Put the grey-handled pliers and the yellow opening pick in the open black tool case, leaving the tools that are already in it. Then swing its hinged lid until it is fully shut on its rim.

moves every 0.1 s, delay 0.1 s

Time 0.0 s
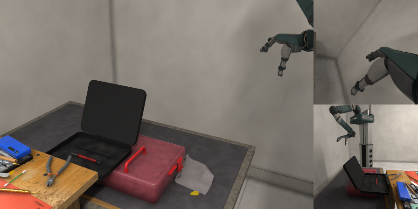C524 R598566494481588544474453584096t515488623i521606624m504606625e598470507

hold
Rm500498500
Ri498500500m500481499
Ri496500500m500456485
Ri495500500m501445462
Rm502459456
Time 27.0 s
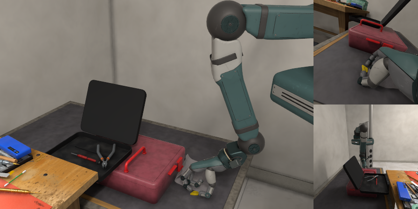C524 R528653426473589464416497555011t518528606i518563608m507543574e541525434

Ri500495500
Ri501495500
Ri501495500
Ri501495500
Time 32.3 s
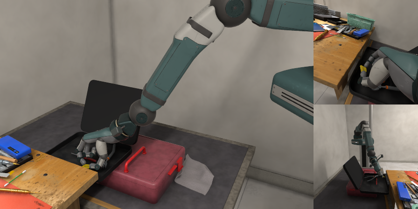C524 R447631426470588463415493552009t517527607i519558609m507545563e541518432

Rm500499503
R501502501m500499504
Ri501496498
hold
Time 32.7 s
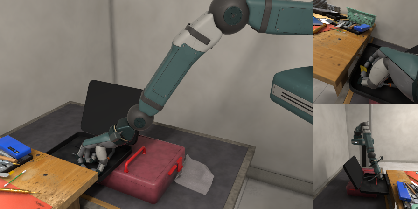C524 R447633426472589463415495552009t517527607i518558609m507544565e541520432

R500499500t500501499i501497498m500500501
R500494500t500500499i500499500m500500499
R501488501t500499500i500501500m500500499
R505480502499501501500t499496501i499504500
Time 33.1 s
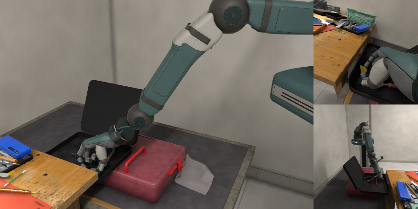C524 R447632426472589463415495552009t517527607i519557609m507544567e541519432

R510474503498503502500t499494501i499506500
R524474507495506504500t499490501i498516499m500500504
R537477512493508507500t500495499m500500506
R545480514491510508500t500499499m500500506
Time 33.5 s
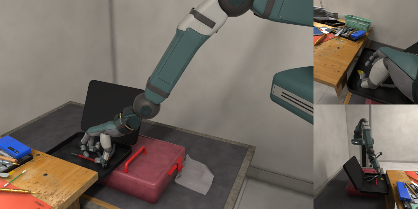C524 R452622428467586461418494557019t516520608i517565609m507544567e544507433

R549483515490511509500m500500504
R550484516489511509500
R549484516489511510500m499500502
R544485518489512510500
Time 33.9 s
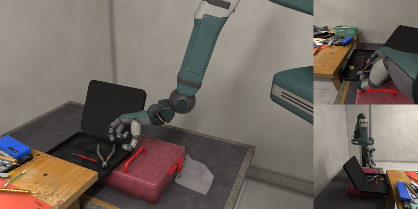C524 R474613435447573457431492572025t516519607i516575608m507544573e549494438

R539486520490512510500m500500501
R533487523490512510500
R528487525490512510500
R522488527490512511500
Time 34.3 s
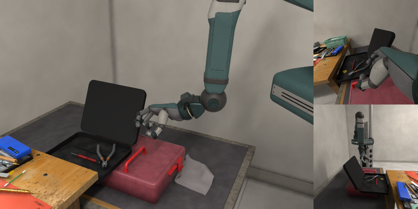C524 R489606444430557457445495583025t516519607i516575608m506544574e551492444

R518489528490512511500
R513490528491511510500
R510492527492510509500
R506493525494508508500
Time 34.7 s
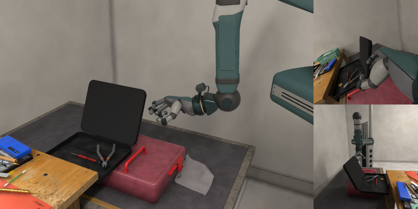C524 R495601455417542462458499591025t516519607i516575608m506544574e551494449

R503494522495507507500
R502495518496505506500
R502497514497504505500
R501498508
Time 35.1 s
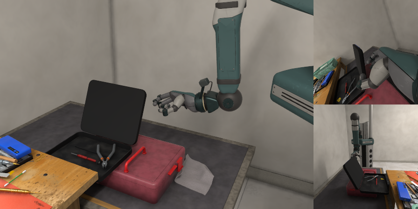C524 R497597465409529469468503595025t516519607i516575608m506544574e552497456

hold
hold
hold
R490499506499501500500t499492507i499511510
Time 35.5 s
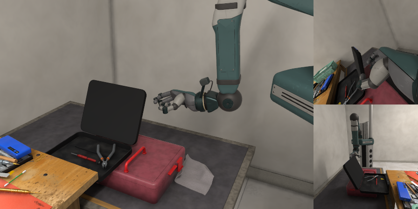C524 R497597466409527470469503595025t516519607i516575608m506544574e552497456

R479499512t499489512i499512512
R472500516500501500500
R471500516t499495505
R473498513501500500500
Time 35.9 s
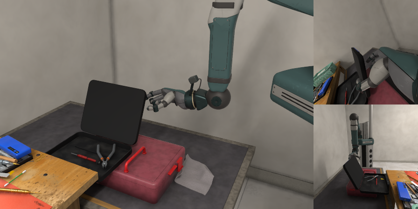C524 R486597472408527471471504596042t515508618i515587620m506544574e552497457

R478496508502500500500t500499501
R484494501503498501500
R488493493505497502500t500499501
R488491486506496503500
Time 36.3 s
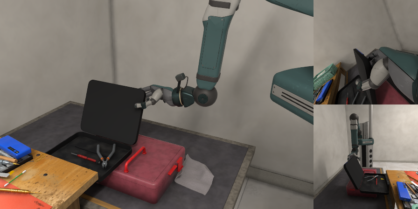C524 R479595473408527470469500595043t515508619i515587620m506544574e552497456

R487490480507495504500
R486490476509494505500
R485492473510493505500
R485494472512493505500m499500500
